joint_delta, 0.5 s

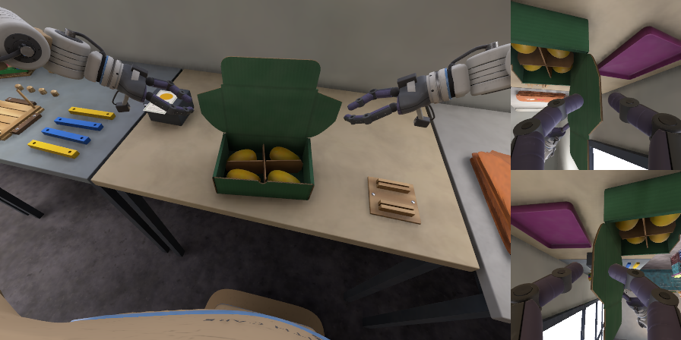R joints 95 26 -95 54 -47 40 -33, 577 -111 184, 16 77 -62, -98 20 0, 26, tips 0 -22 146, 0 21 146. L joints 106 62 -112 88 -31 32 -19, 519 289 182, 37 -70 -61, 88 47 0, 26, tips 0 21 146, 0 -21 147. Torso joints 444. Base. Head 13 52. Camera 100 18 526, 59 14 -80, 22 -97 0

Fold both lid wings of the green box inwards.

R485476499481514491502489t500506500i500493500 L473473506485521486508488t500493500i500507500 B500500500
